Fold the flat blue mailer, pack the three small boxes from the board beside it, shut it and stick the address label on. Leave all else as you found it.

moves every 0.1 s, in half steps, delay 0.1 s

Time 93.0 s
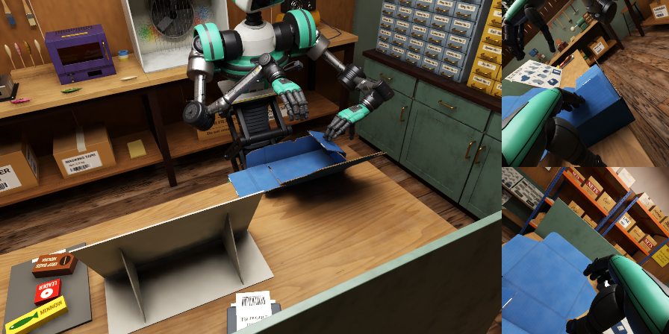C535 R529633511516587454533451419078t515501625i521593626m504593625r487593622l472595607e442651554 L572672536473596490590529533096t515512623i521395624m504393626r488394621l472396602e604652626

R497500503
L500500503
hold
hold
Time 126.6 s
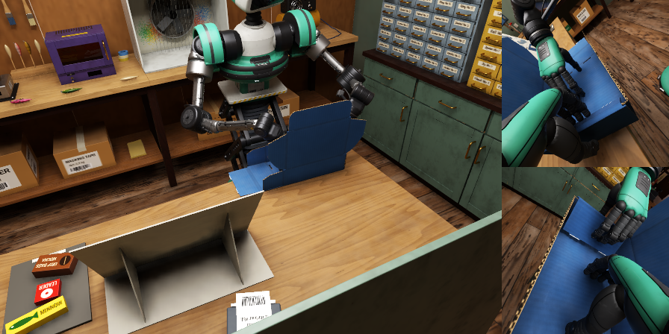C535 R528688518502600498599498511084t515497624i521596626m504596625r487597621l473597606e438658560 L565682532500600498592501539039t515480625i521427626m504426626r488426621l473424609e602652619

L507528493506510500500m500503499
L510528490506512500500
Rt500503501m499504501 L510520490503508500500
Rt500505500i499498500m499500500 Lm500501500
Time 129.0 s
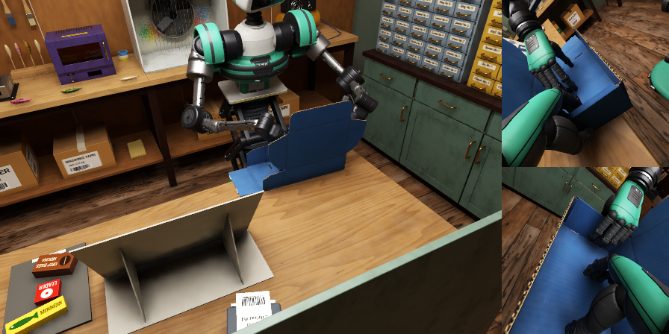C535 R529688518502600499599498511083t515496624i521594626m504594625r487597621l473597606e438658560 L567688532501600501595499531010t515460622i521435624m504434623r487434621l473432609e600652616

Lr501503499
hold
hold
Lr500502500l500501500
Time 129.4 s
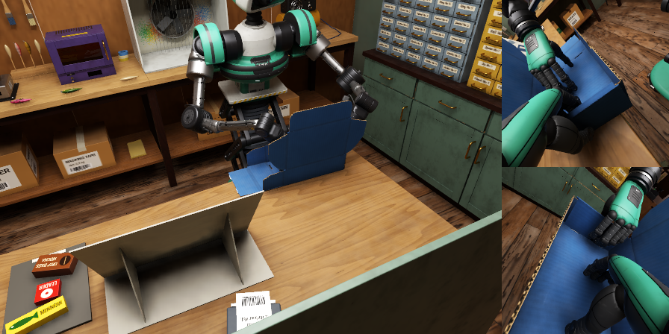C535 R529688518502600499599498511083t515496624i521594626m504594625r487597621l473597606e438658560 L568688532501600501595499531008t515459622i521437624m504435623r488436620l473432609e600651616

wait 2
L490492493i499510497r499500500
L489486491m500502500l500499500
L487482490t504470484i499513496m500505499r500503499l500502499
L486478488497500503500
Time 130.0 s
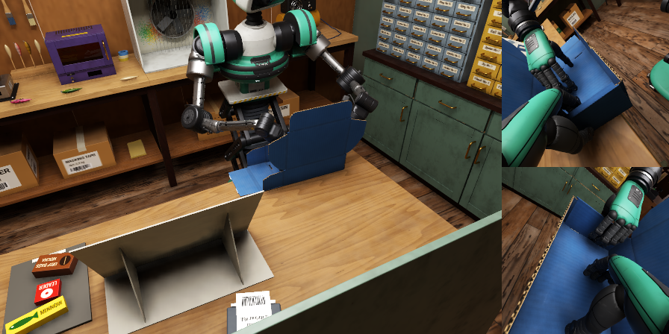C535 R529688518502600499599498511083t515496624i521594626m504594625r487597621l473597606e438658560 L567687532501600502595498531008t515459623i521437624m504436623r487436621l473432609e600651616

L486474488t504468484l500502500
Ri500499500 L485472490t505467483i500512496m500504499
Rt500508501 Lr500502500l500501500
L486480491t505466481
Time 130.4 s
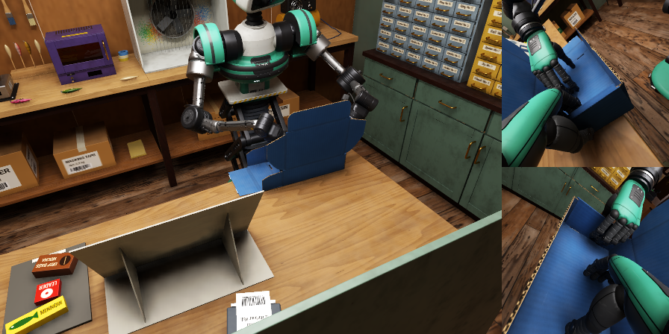C535 R529688517504600499599497511080t515498625i521593626m504593625r487597621l473597606e438658560 L567686531501600501595499532006t515460624i521440623m504439623r488438620l473434609e600651615

R494532503t500506501 Ll500501500
Rt500505500 Lt505465481i499513495m500504499r500502500
R497532503t500504500i500501499m500502500 Ll500501500
Rt500503500
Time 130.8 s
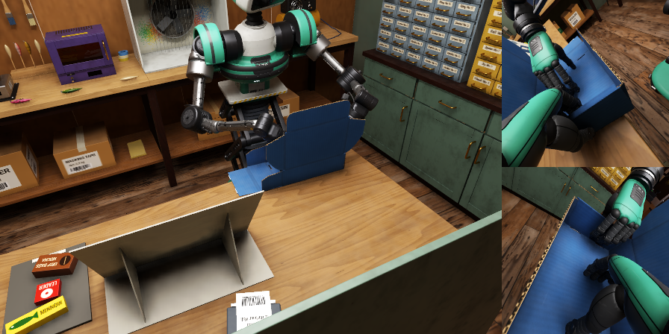C535 R529688517504600499599496511080t515498624i521593626m504593625r487597621l473597606e438658560 L567685531501600501595499532004t515460624i520441624m504440623r487440621l473436609e600651615

Rt500502501 Lt505464480r500502499l500501500
Rt500502500 L490490493
Ri500502500 L492494494l500501500
L494498494
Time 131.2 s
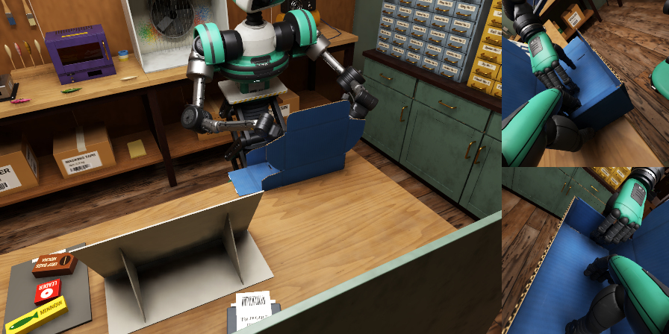C535 R529688517503600499599497511081t515497624i521593625m504593624r487597621l473597606e438658560 L567685531501600501595499532004t515460624i520441624m504440623r487440620l473436609e600651615

L494498494m501504498
Lt505465481l500501500
Rt500501501
R494528503
Lr501502500
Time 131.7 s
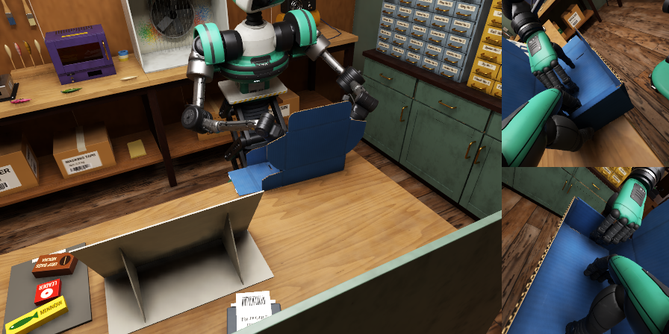C535 R529688517501600499599499511081t515497624i520593625m504593624r487597621l473597606e438658560 L567687531500600501595499532004t515459624i520441624m504440623r487440620l473438609e600651615

R494530503
hold
R494524503t501506500i501499500m500499501r500491500l500493503 Lt504468483i500512495m500504499
R494498506t501511501i500496501m500497501 L494494494t503472486i500509496m500502499
R494466508t501518500i500492501m500495501 L496496496t503475488i500508497
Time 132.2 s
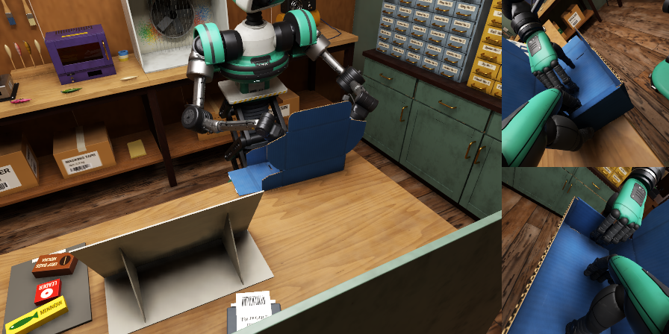C535 R529688518501600499599499511080t515499624i520593625m503593624r487592621l473593608e438658560 L567687531500600501595500532004t515459624i521441624m504440623r488440621l473438609e600651615

R496426510t501518500i500491501m501495501 Lt502479490i500508497m500502499
R497402514500502500500t500514499i500492500m501495500r500498500l500498500 L501500501t502482492i500508497r500502499
R501414521500506497500t499494499i501503499m500499500l500499500 Lt501484494i500508498
R501454516t499491500i500501499m500497500r500498500l499500500 Lt501485494i499508498m500502500
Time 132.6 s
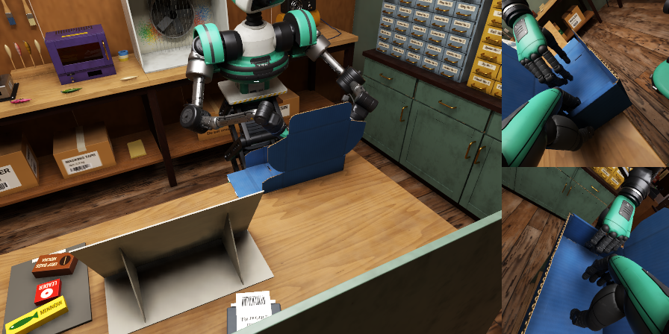C535 R527674520501600499600500510051t516519625i521583626m504586625r487587621l473588609e438655557 L567686530500600500595500531005t516458623i521438624m504438623r488439621l473438609e600651615

Rt500490500i500502499m500499500r500499500l499500500 Li499507498r500501500
R499500499t500496500i500499500l500499500 Lt501485494
R500500500500500500500 Lm500502499
R501498501 Lt501486494
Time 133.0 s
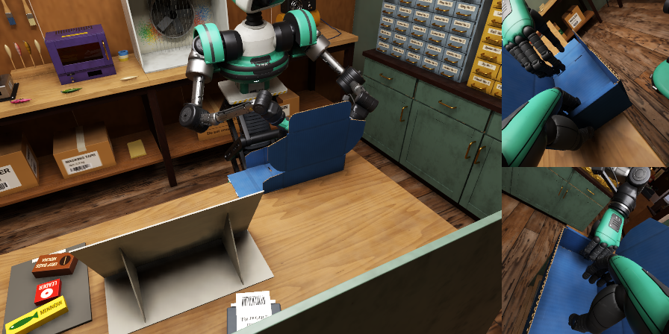C535 R528670521501600499600499508062t515509625i521585625m504585625r487586621l472588609e438654557 L567686530500600500595500531005t516458624i521438624m504438624r488438621l473438609e600651615

R501480504499502499500 L503502503
R503456509497506494500 L506506506501500499500
R507460519496514490500 L504506504t501486495
R512482530495526486500
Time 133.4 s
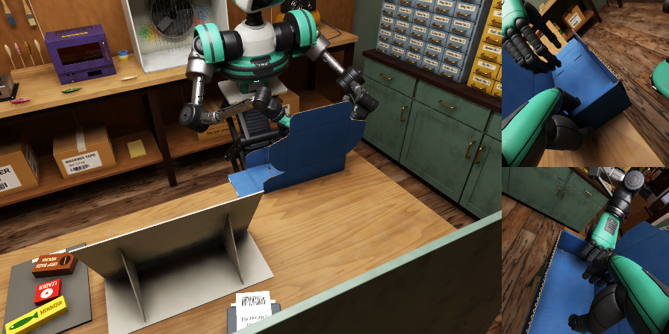C535 R528664523504600498600496505062t515508625i521585625m504585625r487586621l472588609e437654557 L567687531500600501595500531005t516458624i521438624m504438624r488438621l473438609e600651616

R513498537493532484500
R513498540495532483500
R515498541495532483500 L501504501
R516500540495534483500
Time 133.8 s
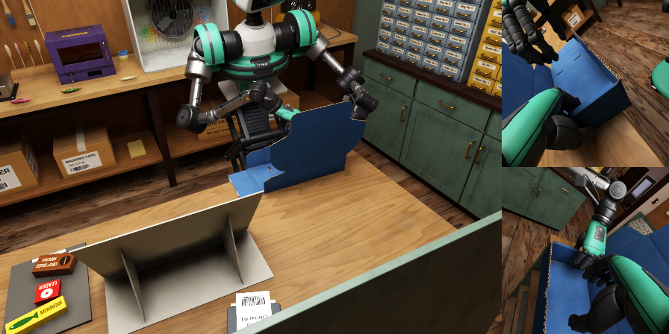C535 R531663530515599492597484483062t515508625i521585625m504585625r487586621l472588609e432661564 L567687531500600501595500531005t515458624i521438624m504438624r488438621l473438609e600651616

R516500540495534483500
R515500538495532483500
R516500540493532484500
R516500540493532484500
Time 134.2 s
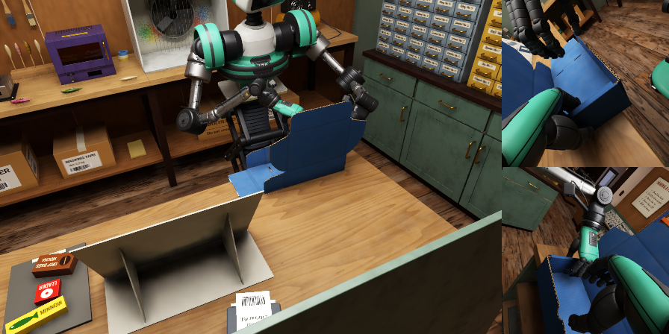C535 R535663538524596483588471462062t515508625i521585625m504585625r487586621l472588609e432667573 L567687531500600501595500531005t516458624i521438624m504438624r488438621l473438609e600651616

R516500540493532481500
R516500540493532481500
R516500540493534484500
R516498540493534484500
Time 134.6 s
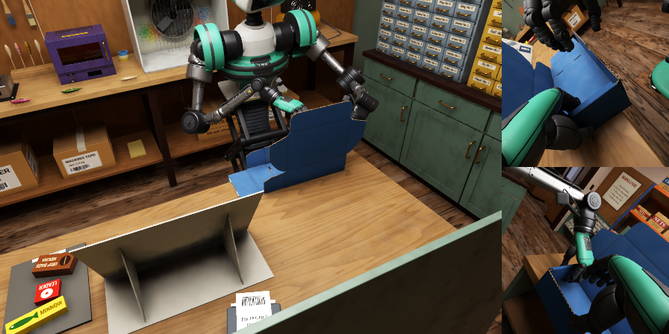C535 R538663546531591473572459444062t515508625i521585625m504585625r487586621l472588609e435674586 L567687531500600501595500531005t515458624i521438624m504438624r488438621l473438609e600651616

R512498527495522489500
Lt500488495m500503499r500502499
R500500500
hold
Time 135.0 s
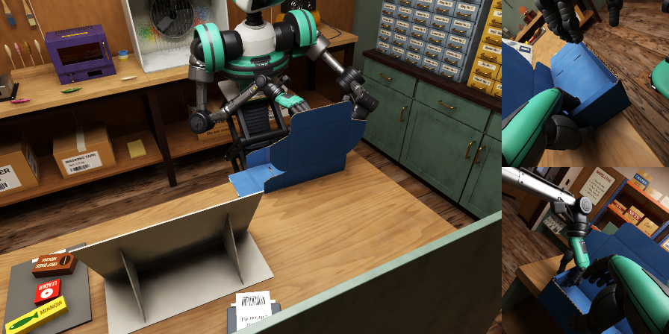C535 R540662550533588466561453437062t515508625i521585625m504585625r487586621l472588609e437677592 L567687531500600501595500531005t515458624i521438624m504438624r488438621l473438609e600651616

hold
hold
R523514492496500496500 Lt500489496i500505499r500501500
R546530487490498490500 Lt500491497i500504499m500502500
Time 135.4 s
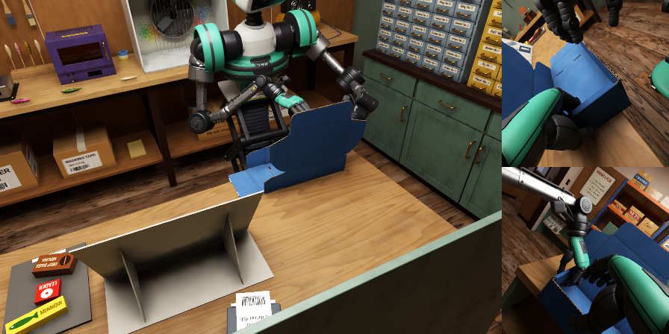C535 R542663549534587465561451437062t515508625i521585625m504585625r487586621l472588609e438677592 L567687531500600501595499531005t515458624i521438624m504438624r488439621l473438609e600651616

R557538484489496488500 Lt500493497i501503499m500501500
R555536485487494490500 Lt500494498i500504499
R540534487492496491500 Lt500495498i500504499m500501500
R523532489494498494500 Lr500501500l499499500
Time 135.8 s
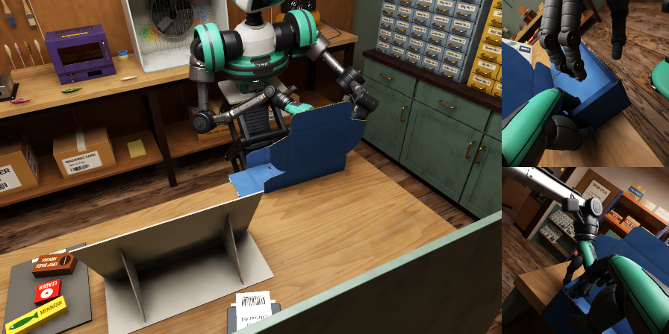C535 R553670546541582460559443443062t515508625i521585625m504585625r487586621l472588609e440677593 L567687531500600501595500531006t515458624i521438625m504438624r488438621l473438609e600651616

R510532493 Lt500496499i500503499
R504528496
R501518496 Lm500501500
R500506497
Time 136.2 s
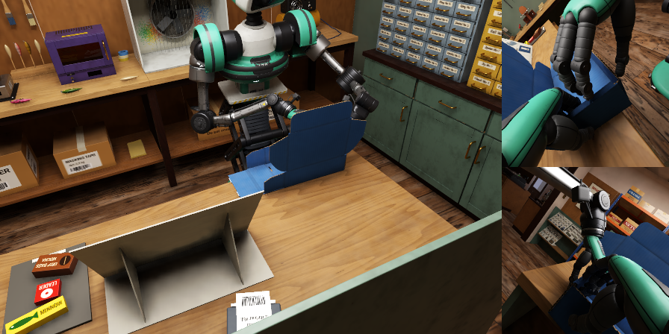C535 R554676545542581459559441444062t515508625i521585625m504585625r487586621l472588609e440678595 L567687531500600501595499531006t515459624i521438624m504437624r487438621l472437609e600651616

hold
hold
R500504500
R500510500
R500514500
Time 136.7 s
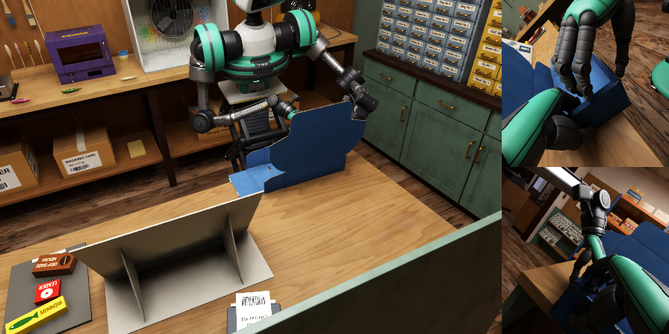C535 R554676545542581459559441444063t515508625i521586625m504585625r487586621l472588609e439678595 L567687531500600501595499531006t515459624i521438624m504437624r487438621l472437609e600651616

R500518500
R501520499
R501524499i500496500
R500526497i500493501
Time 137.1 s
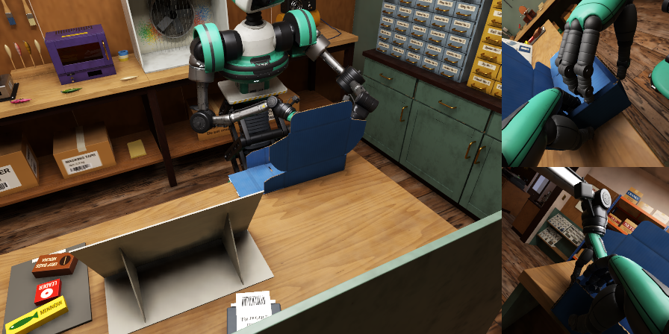C535 R554677545543580458558440445065t515508625i521591625m504585625r487586621l472588609e439678596 L567687531500600501595499531006t515459624i521438624m504437624r487438621l472437609e600651616

R501528496i500491501
R501528496i500489501
Ri500486501
Ri499484501
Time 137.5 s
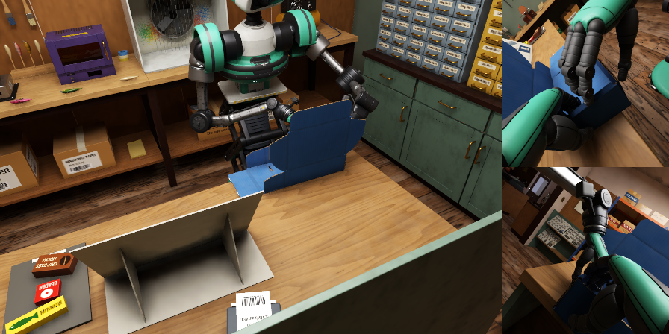C535 R554679545545579458557439446067t515508624i521595624m504585625r487586621l472588609e438678597 L567687531501600501595499531006t515459624i521438624m504437624r487438621l472437609e600651616

Ri499482501
Ri499480501
R502524493i500479501 L503502497
R502524490i500477501 L503502494 B498500500
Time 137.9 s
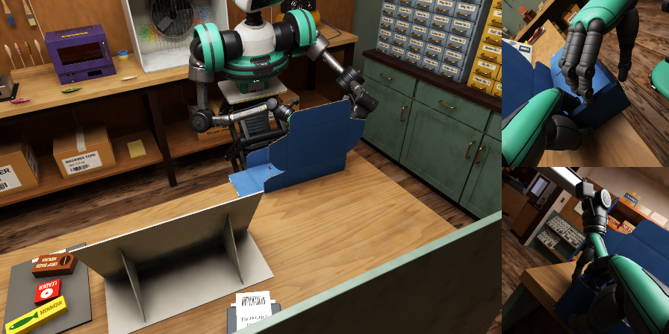C535 R554678545545579458557438446066t515508624i521594624m504585625r487586621l472588609e438678597 L567687531500600501595499531006t515459624i521438624m504437624r487438621l472437609e600651616

R503526486i500477501 L506502489 B495499501
R506526483i499476500 L507502485 B492498501
R507528479i499475500 L507502479 B490498502
R509528472i499474499 L509502475 B489498502
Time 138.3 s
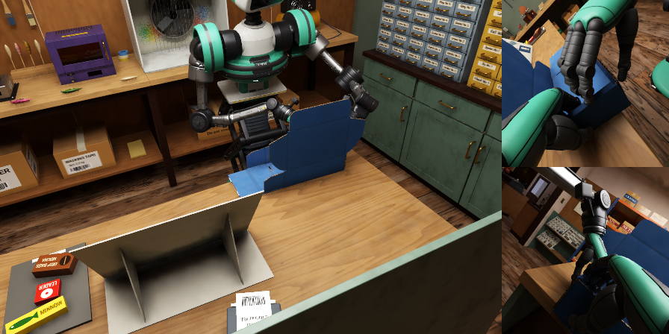C535 R554678545545578457557438446066t515508624i521592625m504585625r487586621l472588609e438678598 L567687531500600501595499532006t515459624i521438624m504437625r487438621l472437609e598650616

R510528470i499473499 L510502473 B487498502
R510528468507504507500i500472499 L512502469500502500500 B485498503
R510528468i500471498 L510502468 B484498503
R510530468 L513502468 B485497503
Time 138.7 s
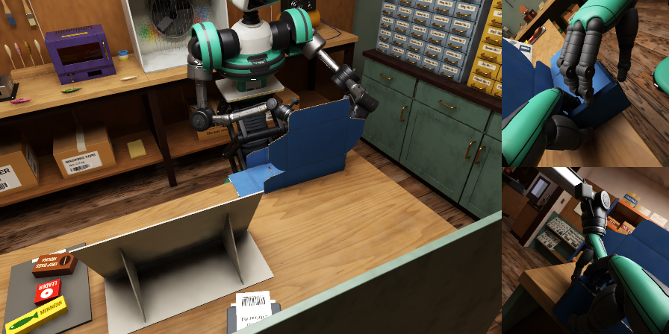C535 R554678545546578457557438446065t515508624i521590625m504585625r487586621l472588609e439678599 L567687531500600501595499532006t515459624i521438624m504437625r487438621l472437609e594649616

R512530466i499470498 L513502468 B485497503
R510530468i499470497 L512502469 B485497503
R510530470507502510500i499470497 L513502471500502500500 B485498502
R510532473i499470497 L510502473 B487498502
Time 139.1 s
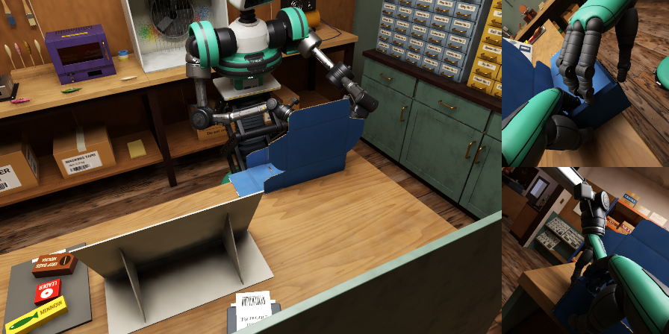C535 R554678545546578458556438446064t515508624i521589625m504585625r487586621l472588609e439676601 L567687531500600501595499532006t515459624i521437624m504437625r487438621l472437609e587645617

R509532478i500469496 L509502478 B489498502
R506532480506502509500i500469496 L509502480 B491498502
R503532486i500468496 L507502485 B492499501
R503534492 L504502490
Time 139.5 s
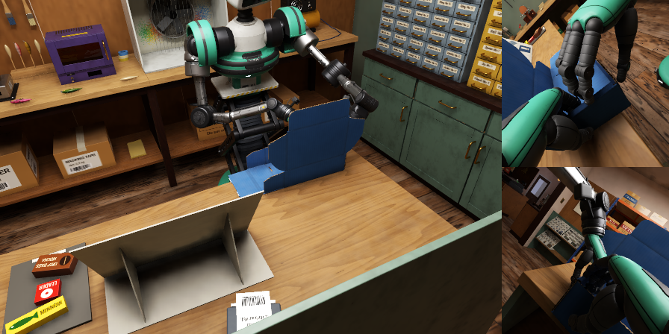C535 R554677545545578457556438446064t515508624i521588625m504585625r487586621l472588609e440676603 L567687531500600501595500532006t515459624i521437624m504437625r487438621l472437609e583642617

Lt502495499i500503500 B498500501
hold
hold
R497532500i500468495 Lt502494498i500504499m500502499
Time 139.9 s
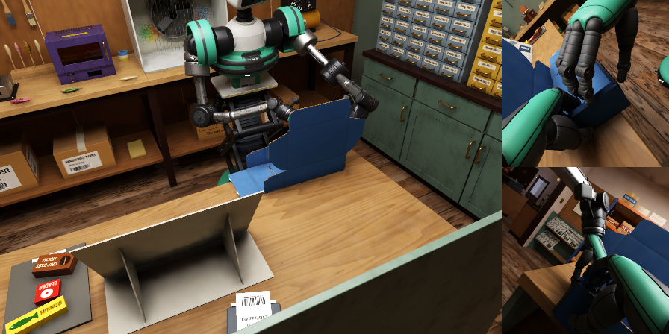C535 R555677545545578457556437446064t515508624i521588625m504585625r487586621l472588609e440676603 L567687531500600501595499532006t515458624i521437625m504437625r487438622l472437609e583642617

hold
hold
hold
R501480499500500500500e498492480 L501502499t503492497i500506498m500504498r500502499
R499460499t500502500i500483499m500497500r500497500l500497500e494484459 Lt504481492i499512496m500507497r500504499l500501500
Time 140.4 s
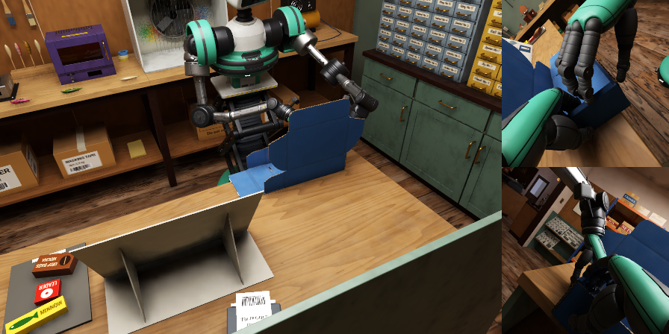C535 R555676545546578457556437446059t515508624i521578625m504585625r487586621l472588609e439675602 L567687531500600501595500532006t515458624i521437625m504438624r487438621l472437609e583642617

R486452494504498504500t500504500i500503500m500495500r500495500l500495500 Lt505469484i499519492m501510495r501505498
R466452491510498510500t500504500i500521503 Lt504474488i499515495m501508497r501504499
R439452486514498514500t500502500i500508501m500501500 Lt501492497i500505499m500502499r500501500
R417456480515496519500t500506500i500489500m500500499r500491500l500492500 Lt500501500i500499500m499499500r499499500l500499500
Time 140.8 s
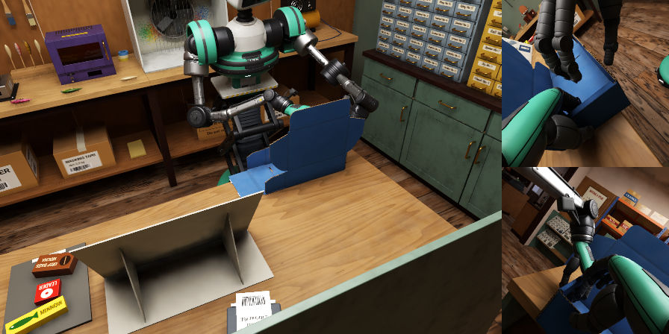C535 R548666543542582461559443443055t515512624i521582626m504581625r487581621l473583609e435671593 L568687531500600501595500532004t516457624i522438625m504438624r488439621l472438609e583642617

R407462476517494520500t500504500i500493500m500495500r500495500l500495500 Lt500502500i500498500m499498500r500498500l500497500
R406468469517494520500t500505500i500495500m500495500r500495500l500495500e432454452 Lt500502500i500498500m500498500r500497500l500496500
R409480455515492516500t500504500m500496501r500497500l500498500 Lt500502500i500497500m500497500r500497500l500496500
R413490439511490512500t500504500m500495500l500498500 L500496500t500508500i500494500m500494500r500494500l500494500
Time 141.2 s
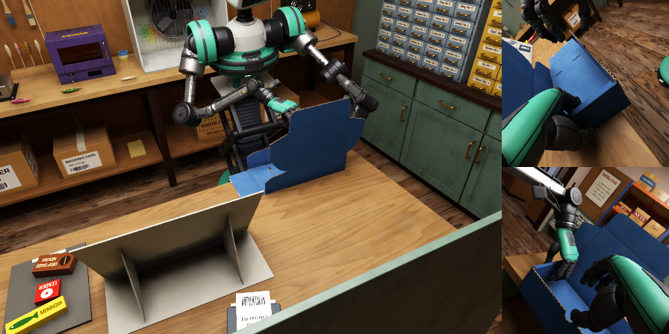C535 R531660539533590471568456441044t515516625i521573626m504577625r487575621l473577609e425665585 L568687531500600501595499532010t516460624i522435625m504436624r487436621l473434609e583642617

R415496432508490509500i500498500m500499500 L500482500t500517500i500489500m500488501r500489500l500490500
R416496431507492510500t501515497i500492498m500496499 L500462500t499519500i499487500m500487501r500489500l500489500
R415498432507492510500t500502500i500501500m500498500 L499446501i499492500l500493500
R415498432508492509500i500503500 L497436503t500504500i499500500m501500500r500501500l500501500
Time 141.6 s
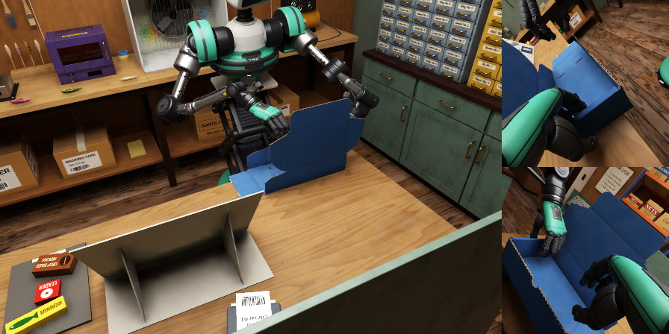C535 R513659525528594478575465443030t516526623i521568625m504574625r487573621l473575609e410655581 L568682531500600501595499532039t515477624i521423625m503423625r487425621l473423609e583641617

R416498433508492509500 L494426503500498500500t500506500i500497500m501497500r500497500l500497500
R419500431507490507500i500501500 L486424500500494500500t500510500i500491500m500491500r500491500l500494500
R435510421501484501500 L458438488500484500500t500515500i500485500m500485500r500485500l500486500
R451520411499480496500 L437460478499476501500t500517500i500484500m500483500r500483500l500485498
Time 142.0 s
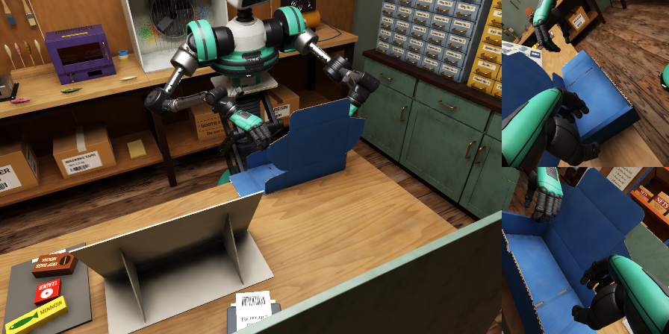C535 R495660508524596485581471449036t515522624i521573625m504573625r487573621l473575609e401646578 L564666530500600501593499537060t515489624i521414625m504414625r487416622l472415609e585637616

R458528404497476491500 L451482481499482501500t500513500i500489500r500488500l500489497
R463526410494478491500 L482494493t500508500i500496500m500496500r500493500l500494498
R477516444494486494500
R492506480
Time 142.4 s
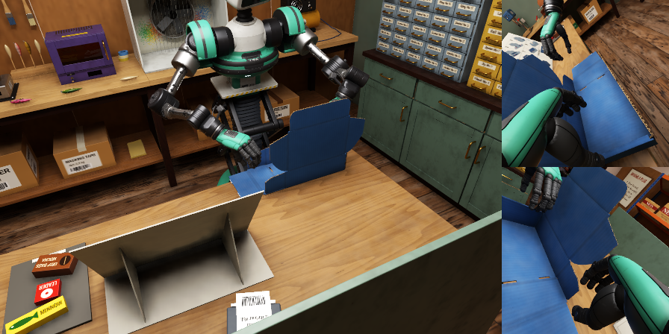C535 R488664492531594487586466461036t515522624i521572625m504573625r487573621l473575609e406645574 L557663528500600500590500545084t515502624i521403625m504403625r487404622l473404607e583638615

hold
hold
hold
R500500500
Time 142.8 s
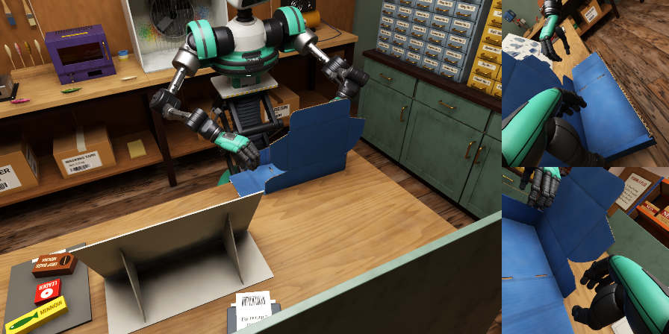C535 R487665491532594486586465462036t515522624i521572625m504573625r487573621l473575609e407645574 L557663528500600500590500544084t515502624i521404625m504404625r487404622l473405607e583638615

L499500501
L499498504
hold
hold
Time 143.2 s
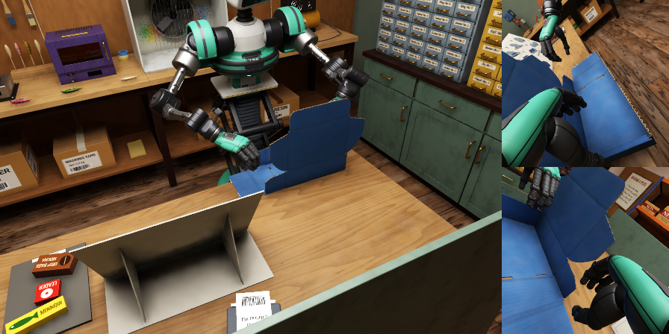C535 R487665491531594486586466462036t515522624i521572625m504573625r487573621l473575609e407645574 L557663528500600500590500544084t515502624i521404625m504404625r487404622l473405607e583638615

hold
R505520485501498499500 L468518481500490500500
R508538468500496497500 L441540462500482500500
R511550459500494497500 L447568465500484500500
R509548458497494497500 L472586480499490499500
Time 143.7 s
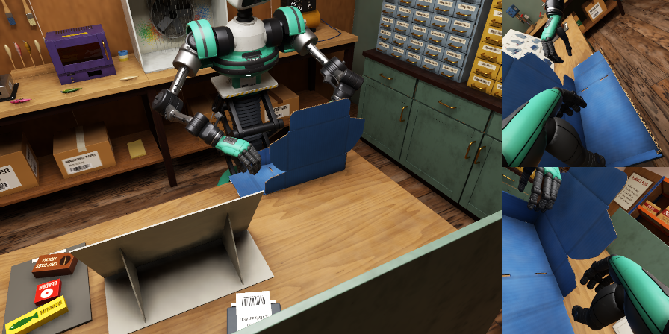C535 R488670487533594487586465464036t515522624i521572625m504573625r487573621l473575609e414647571 L550669524500600501586500551084t515502624i521404625m504404625r487403622l473405607e579641613

R512548461497496497500 L489592491499492499500
R512542463499496499500 L494580497
R506526477 L497562500
L499544499
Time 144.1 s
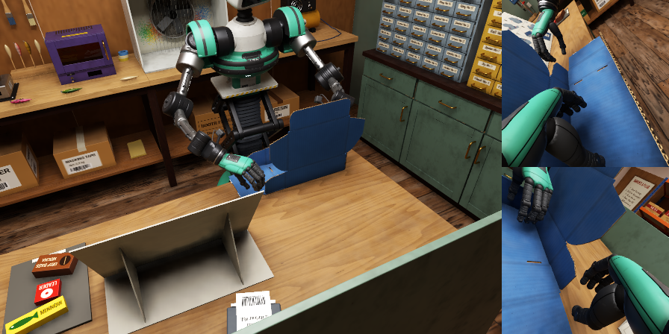C535 R491679479535593488587463467036t515522624i521572625m504573625r487573621l473575609e424646567 L548686522500600500584500555084t515502624i521404625m504404625r487403622l473405607e575646615

L500522500500498500500
R499498501499500499500 L499506501
R500500500
hold
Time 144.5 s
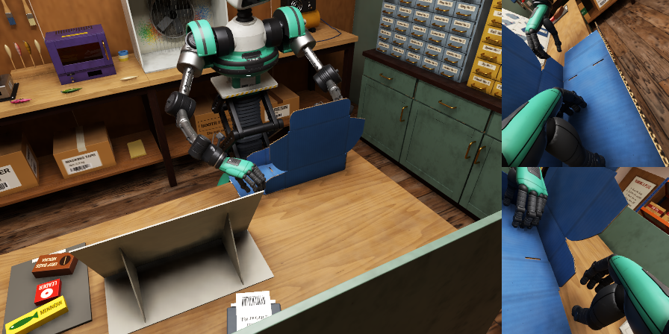C535 R491680478535593487587463468036t515522624i521572625m504573625r487573621l473575609e423646567 L547690522500600500583500555083t515502624i521404625m504404625r487403622l473405607e575647615

L501506501
L501510501m500499501
L501516501
L501522501
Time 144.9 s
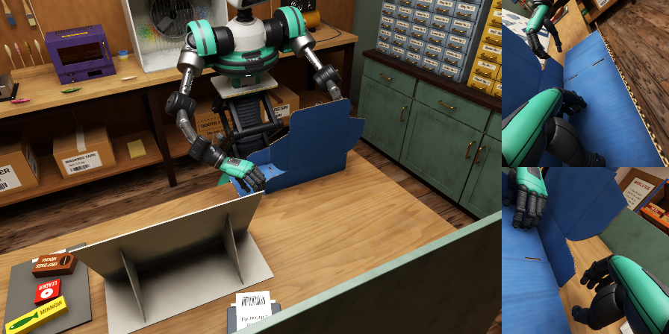C535 R491680478535593487587462468036t515522625i521572625m504573625r487573621l473575609e423646568 L547690522500600499583501555084t515503624i521404625m504405625r487403622l473405607e575647615

L501526501
hold
hold
Lt501497500m500497502
Lm499496502
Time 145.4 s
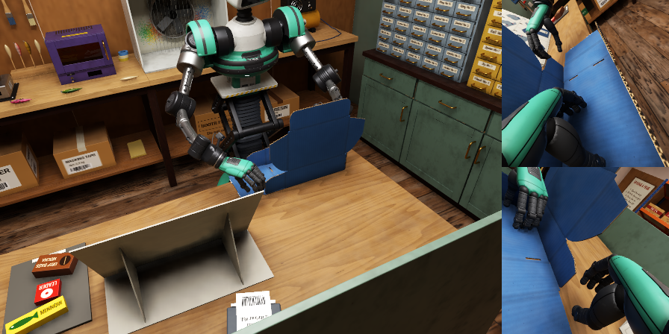C535 R490679479535593487587462468036t515522624i521572625m504573625r487573621l473575609e423646568 L547690521500600499583501556084t515504624i521404625m504406624r487403622l473405607e574647615

R506502497
R523510498 L503530503t500496501m499496502
R540518501501502501500 L503532503m499495502
R544522505
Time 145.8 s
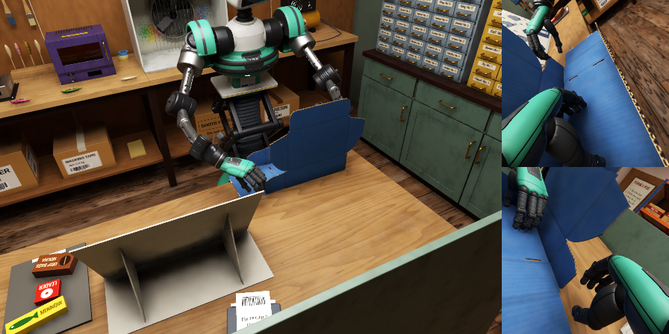C535 R493680479535593487587462468036t515522624i521572625m504573625r487573621l473575609e426646567 L547690521499600498583501555084t515504624i521404625m504406625r487403622l473405607e574647615

R535518511500504503500 L503532503504500499500t500495501
R512510524501510504500 Lm499494501
R492500541503518506500
R489498552503524506500 Lt500494501m499493501
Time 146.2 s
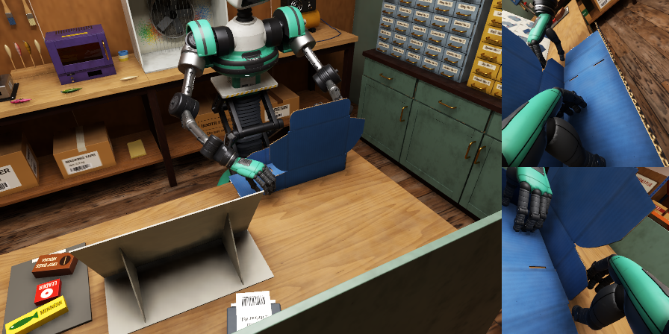C535 R499683482533593486586464464036t515522625i521572625m504573625r487573621l473575609e425649569 L547690521499600498583502555084t515504624i521404625m504406625r487403622l473404607e574647615

R500498558501526501500
R513498557500524497500 Lm499492501
R524498554499524496500 Lt501493501
R533500549499522496500
